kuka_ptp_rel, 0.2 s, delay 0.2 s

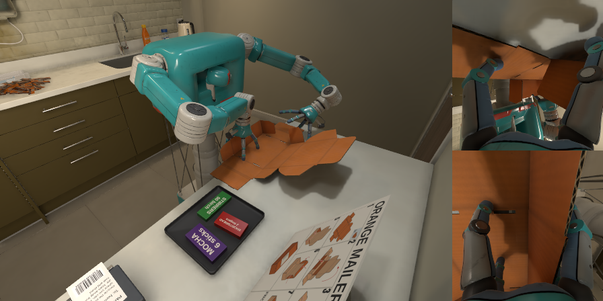R joints 75 29 -84 117 75 -82 -33, 297 -52 815, -5 0 -100, -72 70 4, 126, tips 0 -73 123, 72 0 123, 0 72 123, -73 0 123. L joints 56 49 -60 82 -58 83 29, 413 169 853, -47 -60 -65, 88 -24 -41, 126, tips 0 95 108, 57 0 124, 0 -95 109, -96 0 109. Torso joints 419. Base. Camera 795 -690 1377, -55 60 -58, 75 66 -3

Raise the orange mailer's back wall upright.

R: PTP_REL {A1 -0.01, A2 0.02, A3 0.00, A4 -0.03, A5 0.01, A6 0.02, A7 -0.05}
R: GRIP(116.7)
L: PTP_REL {A1 0.07, A2 -1.05, A3 0.04, A4 0.45, A5 0.08, A6 -1.14, A7 0.94}
